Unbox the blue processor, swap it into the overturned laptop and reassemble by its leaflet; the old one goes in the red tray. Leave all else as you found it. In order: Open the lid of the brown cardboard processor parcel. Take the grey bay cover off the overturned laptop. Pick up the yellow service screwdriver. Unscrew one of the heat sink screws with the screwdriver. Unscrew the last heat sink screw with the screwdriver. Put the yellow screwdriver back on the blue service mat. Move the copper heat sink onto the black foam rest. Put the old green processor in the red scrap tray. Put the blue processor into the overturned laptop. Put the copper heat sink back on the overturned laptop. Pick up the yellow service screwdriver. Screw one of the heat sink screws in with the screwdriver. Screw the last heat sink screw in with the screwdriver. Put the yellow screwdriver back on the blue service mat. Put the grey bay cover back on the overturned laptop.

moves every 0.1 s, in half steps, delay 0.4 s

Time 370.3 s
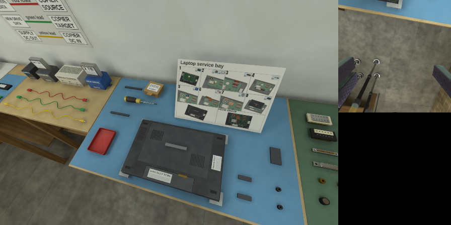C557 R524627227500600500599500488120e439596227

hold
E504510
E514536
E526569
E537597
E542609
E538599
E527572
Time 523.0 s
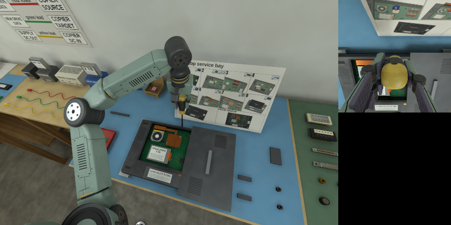C557 R501632345498600494596500472031e422601320

R475482439511500496500
R472496431
R476502436
R481504451
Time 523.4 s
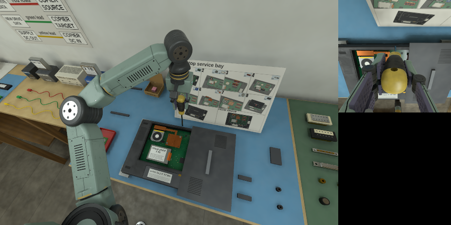C557 R499625339499600496596500472031e417595316

R490502470
R495502485
hold
hold
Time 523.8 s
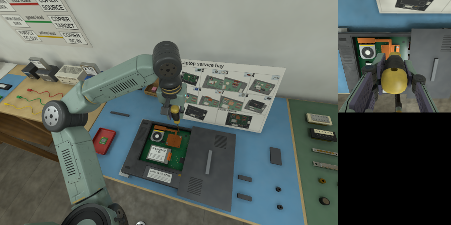C557 R494624326500600500596500472031e409594313

hold
R500500500501456502500
R500500500503410501500e492468477
R500500500502394499500e495480485
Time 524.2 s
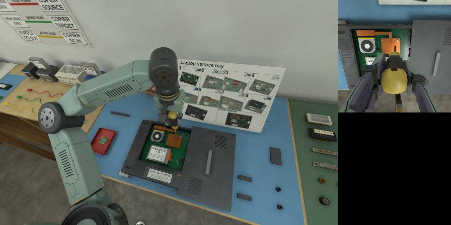C557 R492625323500600499596500472031e408594313

R500500500499394498500e497496497
R502502499500392500500e501506504
R504502499500394500500e502498499
R504500499500394500500e501496497
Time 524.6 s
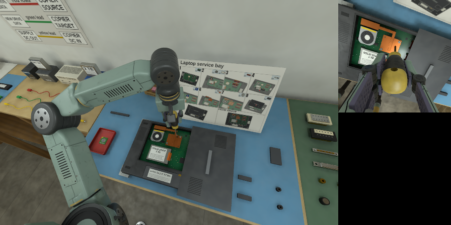C557 R493625323500600501597500523031e407590310

R502500499500390500500e503502503
R504502499500392500500e504508507
R504502501500394500500e503502503
R504500501502394499500e503500501
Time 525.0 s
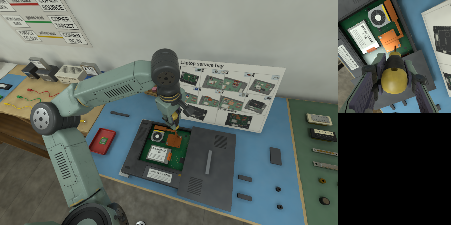C557 R493625323500600500551500586031e407589310

R506500500502392499500e504498501
R506502500500392500500e504498501
R507502502500394500500e505500502
R505500502500394500500e506506506
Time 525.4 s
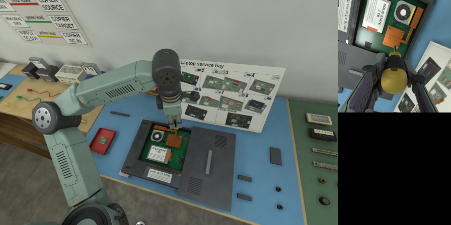C557 R494625323500600500473500596031e408590310

R505500502499392498500e504498501
R506502504499392498500e504496499
R506502504500390500500e506504506
R506500504500392500500e505500502
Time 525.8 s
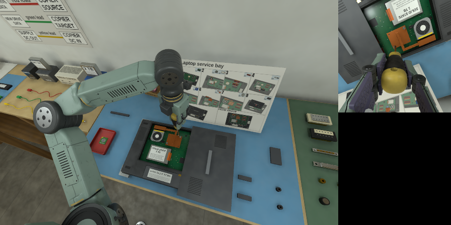C557 R495626323500600500412499548031e410590311

R504500505500394500500e504496499
R502500506500394500500e504506505
R504502505500394500500e501494497
R504502505500392500500e499476485
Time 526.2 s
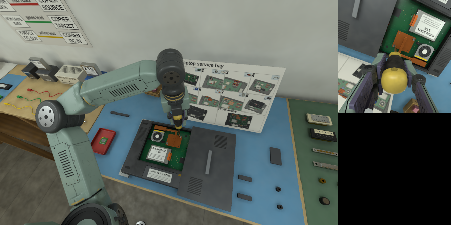C557 R497626324500600500405500470031e411590311

R501500504500400500500e499484490
R501500502502438499500
R499500503500476500500
hold
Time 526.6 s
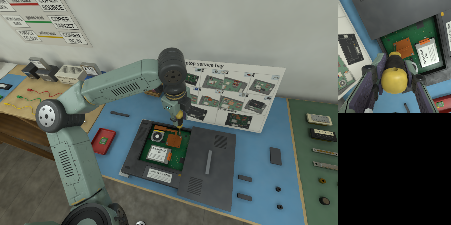C557 R497627325500600500455500411031e411588310

hold
R499506498
R499512498e498510505
R499512498
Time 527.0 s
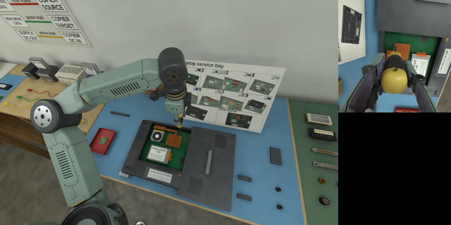C557 R497627326500600500482500402031e411587310

R501510497500508500500
R501506497500544500500
R501502497498584501500
R501502497498604501500e511552532
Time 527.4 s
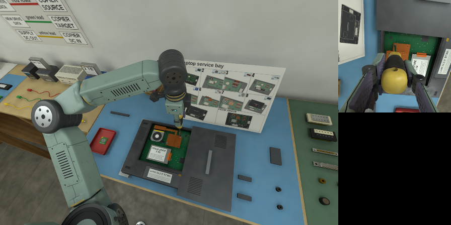C557 R497628325500600500482500402031e410588310

R501502496498608501500
R499502496498608501500e507534519
R499502496498608501500e501520510
R497502497498608501500e496504501
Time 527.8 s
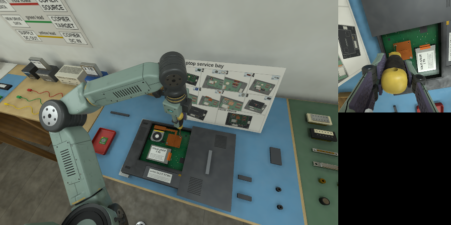C557 R497629325500600501436500423031e412595315

R497502497498606501500e498502501
R497502499498608501500e496502499
R497502499498610501500e497500499
R497502499498608501500e499506503
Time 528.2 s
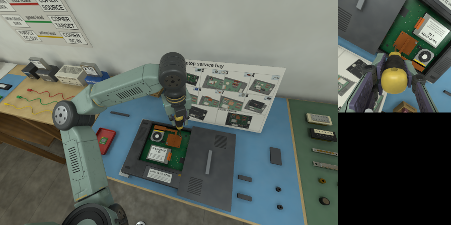C557 R497629324500600501400500492031e413599317

R497502499500608500500e496502499
R496502499498606501500e498502501
R496502501498606501500e498502501
R498502501498608501500e497500499
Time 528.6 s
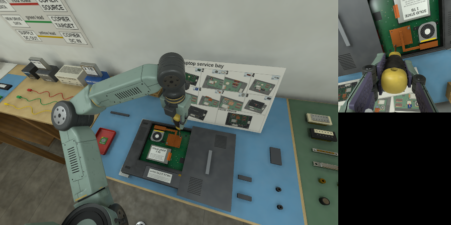C557 R496629324500600501425500566031e412599317

R499502503499600503500e500502500
R498502501498562501500
R500502500498524501500
hold
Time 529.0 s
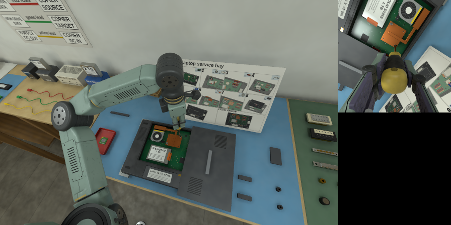C557 R496629324500600501495499600031e411599317

hold
R500496500498500501500
R500490500498492501500
R501488497498456501500
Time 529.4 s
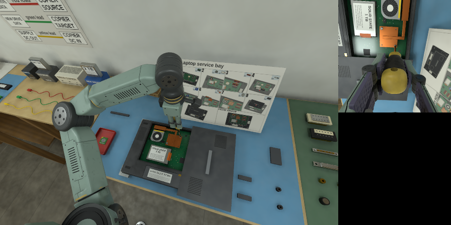C557 R496629324500600501523499597031e411600317

R501494497500416500500
R502498499502398499500
R502500499502392499500e492464477
R504500499500392500500e497478486
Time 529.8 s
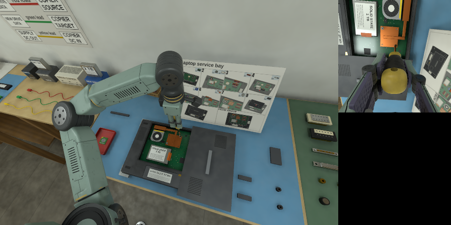C557 R496628324500600500510500600031e412598316

R504500501499392498500e501494497
R503498501499394498500e501504504
R502498499500394500500e503498501
R503500501500392500500e504500501
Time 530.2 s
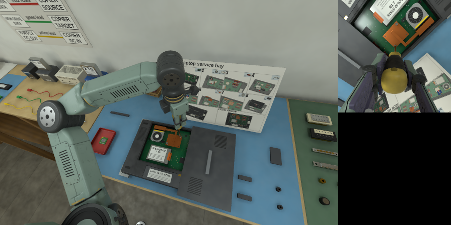C557 R496628324500600500437500577031e410590311

R503500501500394500500e506506504
R503500503500392500500e502498499
R501498504500390500500e503498501
R501498502500392500500e502506506
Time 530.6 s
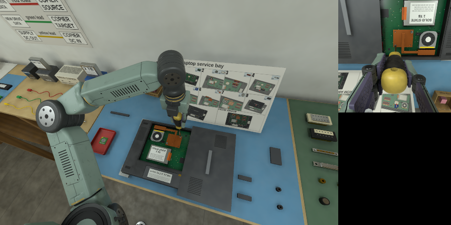C557 R497627324500600500400500509031e411590312

R501500502500396500500e500500500
R499502504500392500500
R499500504500400500500
R500502500500438500500
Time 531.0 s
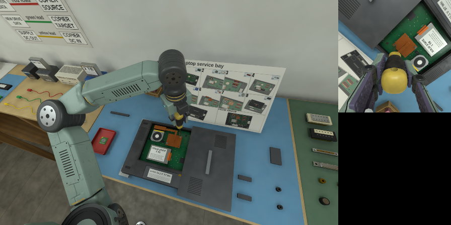C557 R497627325500600500424500435031e411591312

R500506500e497496497
R500510500500496500500e497508503
R500508500500508500500e498510505
R499504498500548500500e500526517
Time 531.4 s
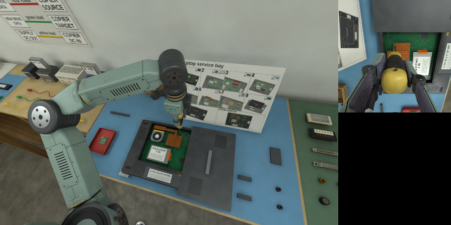C557 R497628325500600500480500402031e410584308

R501504497500592500500
R501504497498612501500
R499504496498618501500
R499504496498618501500e507544525
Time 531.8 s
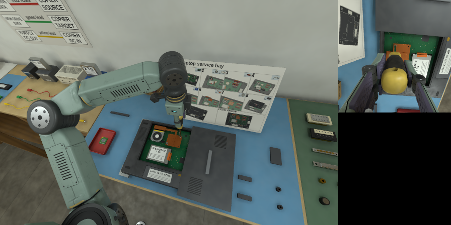C557 R497629325500600501468501405031e410587310

R499504496498620501500e507534519
R497504497498616501500e501522510
R497504497498616501500e499510504
R496504499498618501500e497508503
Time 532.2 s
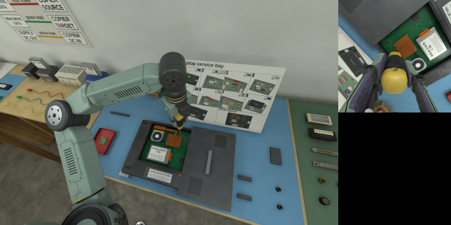C557 R497629324500600501408500461031e412597316

R496504499498618501500e496502499
R496504499498618501500e494496496
R497504499498620501500e499506503
R498504501498618501500e499506503
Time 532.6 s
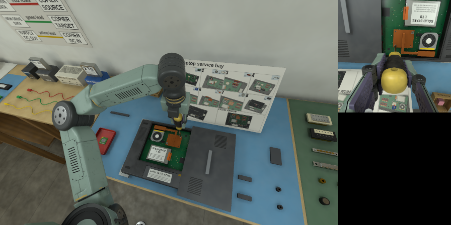C557 R497629324500600501410500544031e412600317

R499504503498616501500e497500499
R497504503498620501500e498504501
R499504503498620501500e499506503
R499504503498618501500e501504502
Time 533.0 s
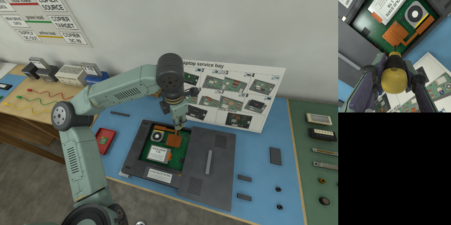C557 R496629324500600501476499597031e411600317

R501504502500616500500e497496497
R501504502500618500500e501504502
R501504504499618503500e503504503
R503504503499620503500e502498499
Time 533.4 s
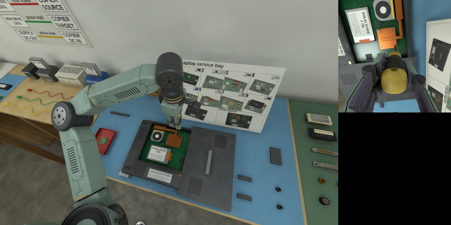C557 R495629325500600501558499581031e411600317

R503504501498612501500e503504503
R500504500500570500500
R500504500
hold
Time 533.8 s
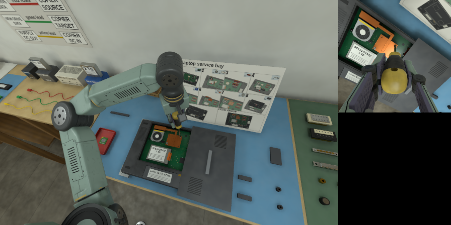C557 R496629325500600500600500508031e412600317

hold
R500496500
R500490500498494501500
R500490500498454501500
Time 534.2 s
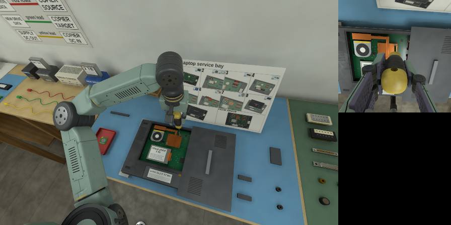C557 R496629325500600501597500478031e412601318

R497494499500410500500
R497498497502388499500
R499500496500384500500e486460473
R499500496500384500500e494476483
R499498496500384500500e496494495
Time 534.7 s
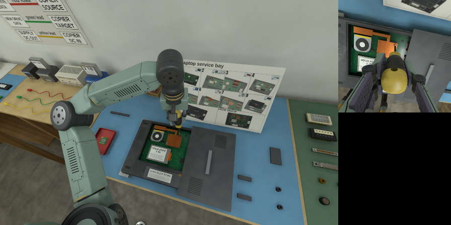C557 R496628325500600500599500512031e411596315

R501498496499384498500e499508504
R501500497499384498500e502508506
R501500497500382500500e502498499
R503500497500384500500e504496499
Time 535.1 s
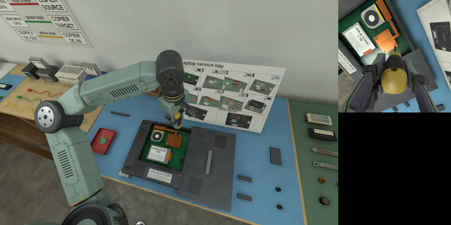C557 R495628325500600500556500583031e409590311

R503500497500384500500e505500502
R504500499500386500500e504498501
R504500501500384500500e503494497
R504498501500384500500e504500501
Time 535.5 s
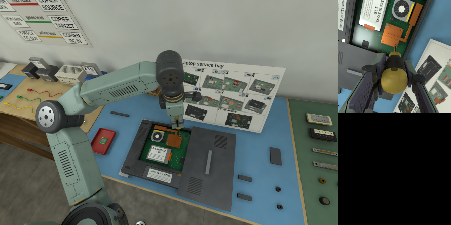C557 R496628324500600500473500596031e410591311

R503498501500384500500e507508508
R503500501500382500500e504504505
R503500503500382500500e502498499
R503500503500384500500e503502501
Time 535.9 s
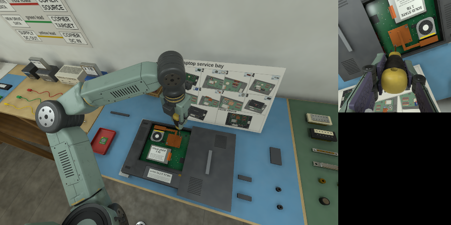C557 R497628324500600500410500543031e410590311

R501500504500384500500e503502503
R501500504500382500500e499496498
R499498504500384500500
R499500503500392500500e495470479
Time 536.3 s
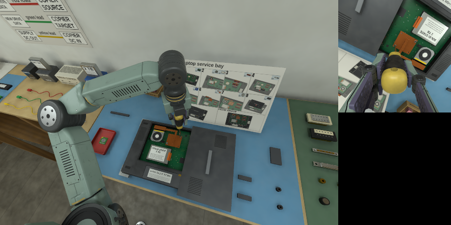C557 R497628324500600500409500459031e411591312

R498502501500430500500e496494495
R500508500500474500500e499516511
R501510502e499516511
R500508500500508500500e501512508
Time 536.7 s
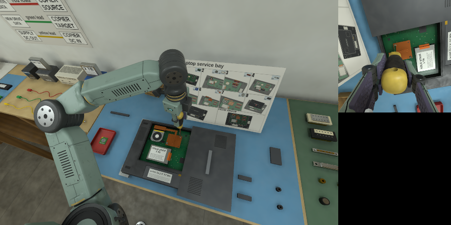C557 R497628325500600500471500404031e411587309

R501504497500548500500e501526516
R501504496500592500500
R501504497498614501500e506540523
R499504496498618501500
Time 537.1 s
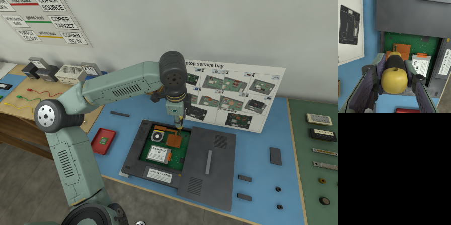C557 R497629325500600500480500402031e411590311

R499504496498618501500e505536520
R499504496498618501500e502522512
R497504497498618501500e496504499
R497504497498620501500e496504499
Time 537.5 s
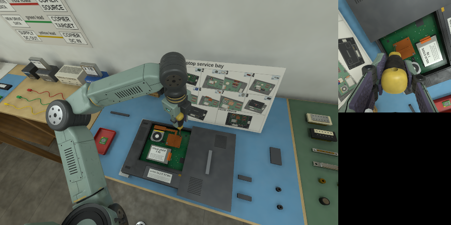C557 R497629324500600501419500442031e412597316

R496504499498618501500e496508501
R496504499498618501500e493500498
R496504499498616501500e492498496
R496504499498620501500e496504501
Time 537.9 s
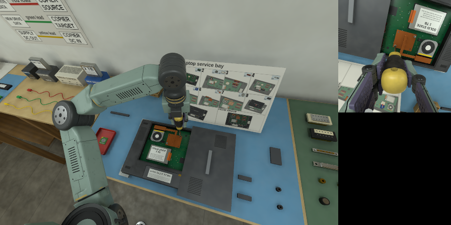C557 R497629324500600501403500524031e412599317

R496504501498620501500e498504501
R496504501498618501500e498504501
R499504503498620501500e501504502
R499504503499618503500e497498499
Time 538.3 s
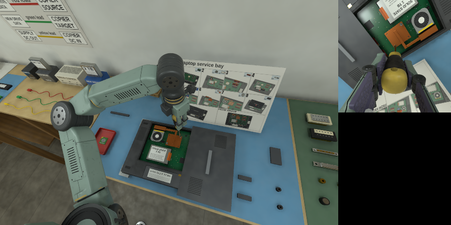C557 R496629324500600501456499590031e411600317

R499504503499616503500e499496498
R499504503498618501500e501504502
R499504504498620501500e501504502
R501504504499618503500e503502501
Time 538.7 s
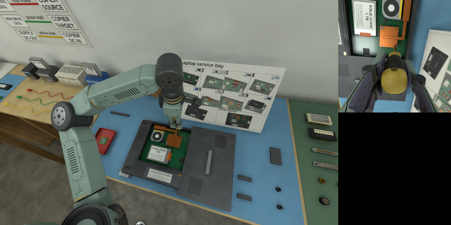C557 R496629325500600501540499592031e411600317

R503504501501616502500e505500502
R503504501501612502500e503504503
R501504502498570501500
R501504502498528501500
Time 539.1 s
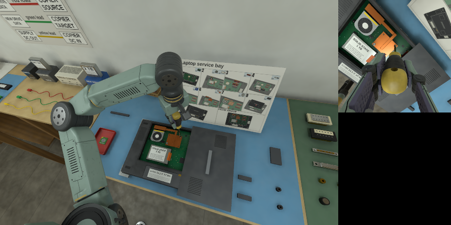C557 R496629325500600500595499530031e411600317

hold
hold
R500496500
R500490500500492500500e500484494
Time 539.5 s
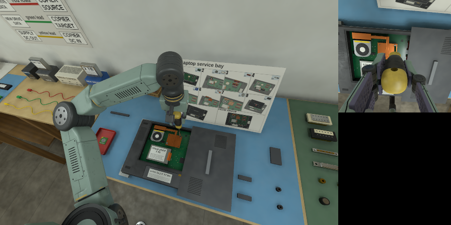C557 R496629326501600500597500477031e412601317

R497490499500452500500e493464481
R497494497500410500500
R497498497500390500500
R497498497500384500500e491472480
R499500496499384498500e496490493
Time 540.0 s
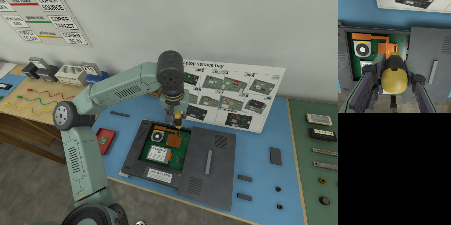C557 R496628326500600500599500484031e411597316

R501500497499386498500e496494495
R501500496500384500500e500498500
R501500496500382500500e502510506
R502500495500382500500e504506505
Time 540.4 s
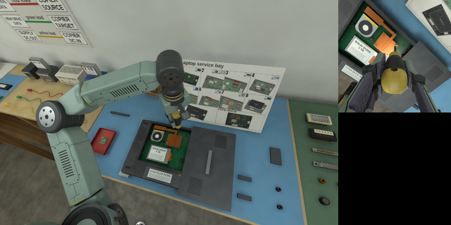C557 R495628325500600500579500561031e409591311

R503500497500382500500e502498499
R503498497500382500500e502496499
R504498499500384500500e503502501
R504500501500382500500e504496499
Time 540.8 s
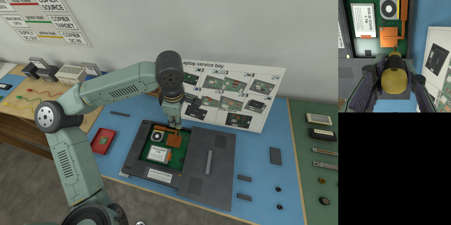C557 R496628324500600500506500600031e409591312

R504500501500384500500e504496499
R503498501500384500500e503502503
R503500501500386500500e504508507
R503500503500382500500e503502503
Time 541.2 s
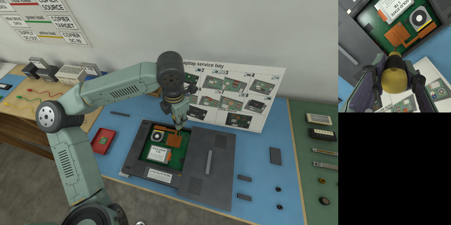C557 R496628324500600500427500568031e410590311

R503500503500384500500e503500501
R501498504500386500500e503504503
R501500504500386500500e498492494
R499500504500382500500e495472480
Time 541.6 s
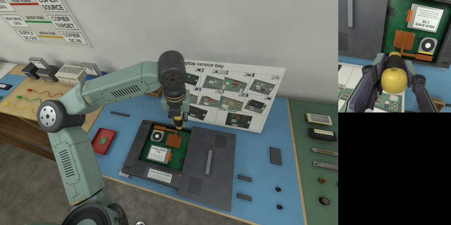C557 R497628324500600500401500489031e411591312

R499500503500392500500e496482489
R499502503502432499500
R499508503500476500500e499506503
R500510500
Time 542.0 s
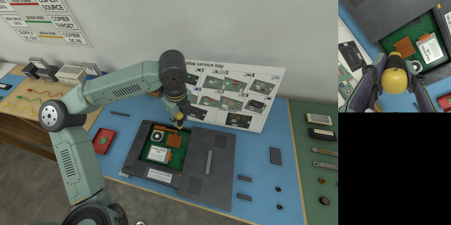C557 R497628325500600500444500417031e411588311

R502508499500508500500
R501504497500548500500
R501504496500592500500
R501504496500614500500
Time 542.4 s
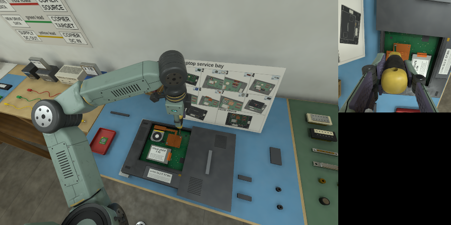C557 R497629325500600500482500402031e410589311

R499504496498618501500
R499504496498618501500e506542523
R499504496498616501500e501520510
R497504497498620501500e496502499
